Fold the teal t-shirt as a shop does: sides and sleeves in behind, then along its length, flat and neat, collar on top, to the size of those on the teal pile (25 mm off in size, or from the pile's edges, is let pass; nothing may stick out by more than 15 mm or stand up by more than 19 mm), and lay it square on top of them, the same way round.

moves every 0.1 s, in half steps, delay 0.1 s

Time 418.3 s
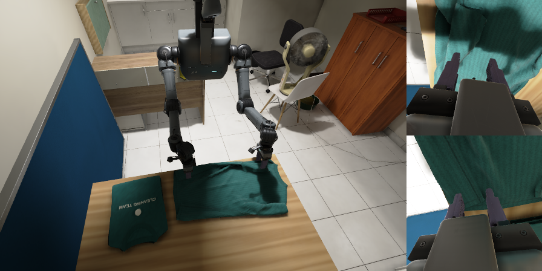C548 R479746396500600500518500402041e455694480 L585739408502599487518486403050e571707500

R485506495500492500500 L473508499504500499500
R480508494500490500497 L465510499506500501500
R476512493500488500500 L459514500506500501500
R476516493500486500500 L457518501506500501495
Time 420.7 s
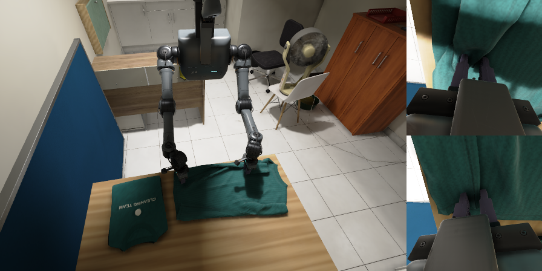C548 R469762394500600500543500410022e448691477 L568761409500600500519500402023e568706499

R498500502 L499502504
R498498502500500500496 L499500504500500500497
R499500504 L499502504
R499502504500500500497 L499502504500500500496
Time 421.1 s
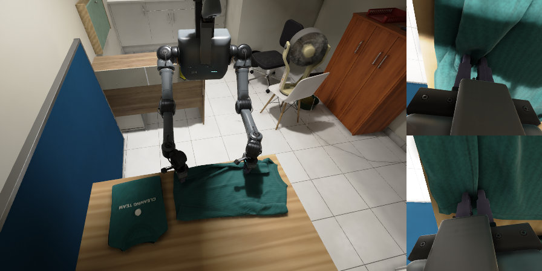C548 R469761395500600500543500410014e447692478 L567761410500600500519500402016e567707499

R497500505 L499500504
R497500505500500500497 L499500504500500500497
R499500504 L499500504
R499500504500500500497 L499500504500500500497
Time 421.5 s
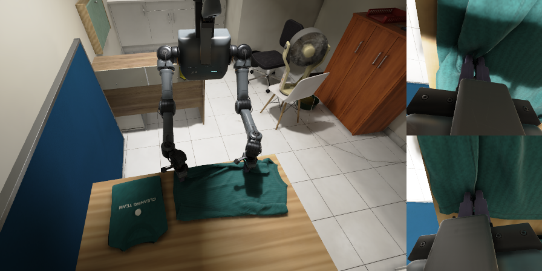C548 R468761396500600500543500410008e447694479 L567761411500600500519500402008e567708500

L499502504
R498500502 L499502504
R497500505 L499500504
L499500504
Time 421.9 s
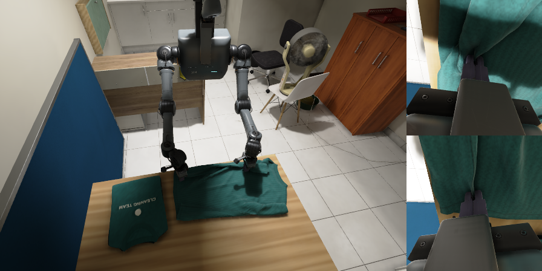C548 R468761396500600500543500410005e447694480 L567761412500600500519500402005e567709501

R498502502500500500490 L501502504500500502490
hold
hold
R500500502
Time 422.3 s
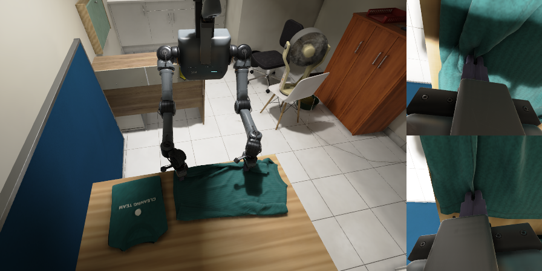C548 R468761397500600500543500410004e447695480 L567761412500600500519500402004e567709501

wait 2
R500500500
hold
R500500500500500500505 L500500500500500500505
R500498502 L500498500
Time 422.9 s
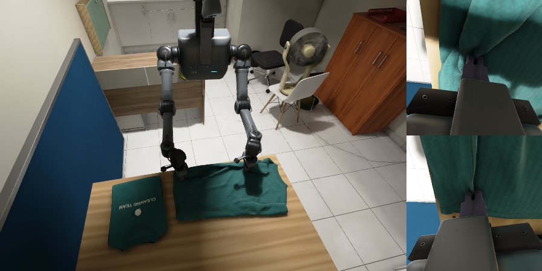C548 R468761397500600500543500410004e447695480 L567761412500600500519500402004e567709501

R498494502 L500494502
R497492505500502500500 L498486502498500498500
R497488505498504500500 L498482500
R497484505498506498500 L500476498498500498500
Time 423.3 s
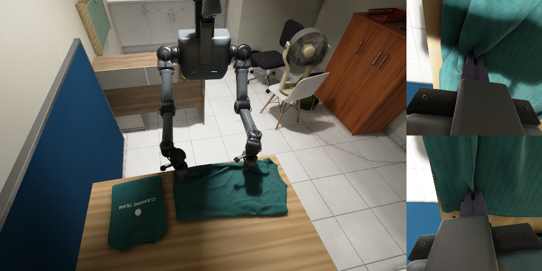C548 R467760397500600499542499409005e447696481 L567759412500600499518499402005e566710502

R495482505498506498500 L500470498
R495478503498506498500 L500468498496500501500
R493480504498506498500 L500468498496500499500
R492480502498508500500 L497470496496500499500
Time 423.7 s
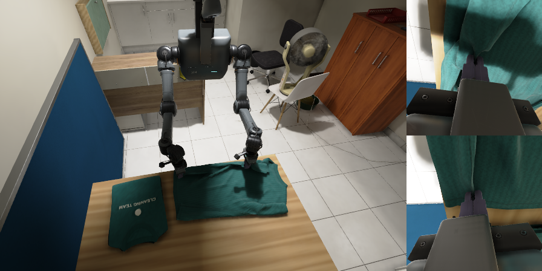C548 R466755398501600497538497407005e448699483 L567752412500600496519496402005e565710502

R492482500498508500500 L496472493494500499500
R491482496498508498500 L497472484491500498500
R491484496498508498500 L498472478491500498500
R491486494498508498500 L496476472492500500500
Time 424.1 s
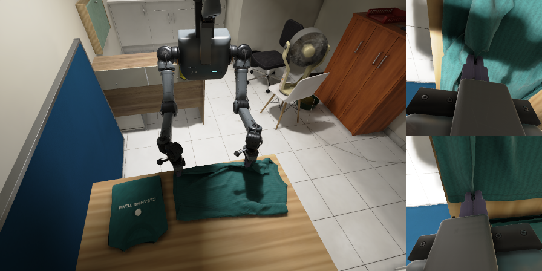C548 R464751398502600495532495405005e448701485 L566746410502600491518491402005e564710502

R494488491496508499500 L498484470494500499500
R496496491496508501500 L500494471496500499500
R496502491498508500500 L500502471496500499500
R497506486500508498500 L500512469496500499500
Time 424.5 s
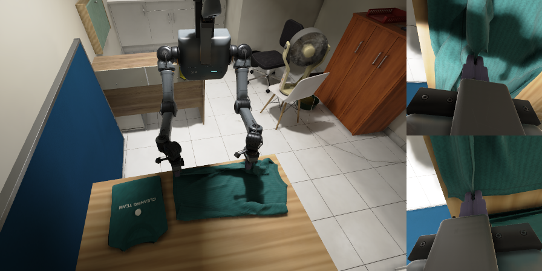C548 R463750396501600493526493404005e448701485 L566743403502599487518487403005e565706499

R499512484498508498500 L499518465e513472475
R498514482498508500500 L499522467e513470475
R501516484498506500500 L500522471498500500500e510474480
R501516485498504498500 L500526478e509478484
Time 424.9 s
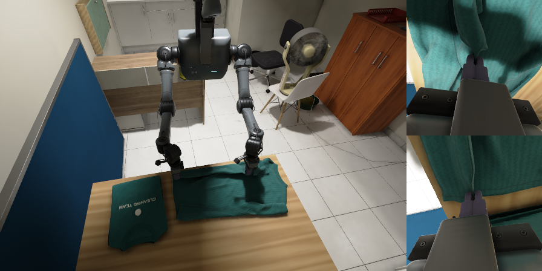C548 R463752393501600492520492402005e446699483 L566747396503599486518485403005e568701493

R500516488500504498500 L498528482
R500516490500502500500 L499528486
R500518492 L499526486
R501516494 L498524490
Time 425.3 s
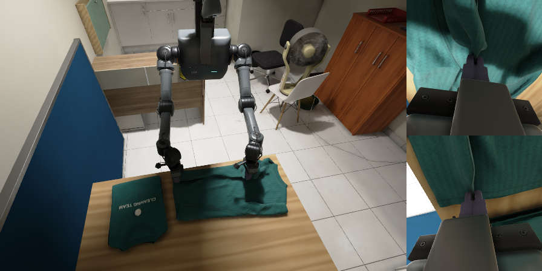C548 R463756390502600492518491402005e445696481 L565753392503599485518485403005e569696490

R501512496 L497518495
R501508496 L497512496
R500506498 L500508498
L500504498
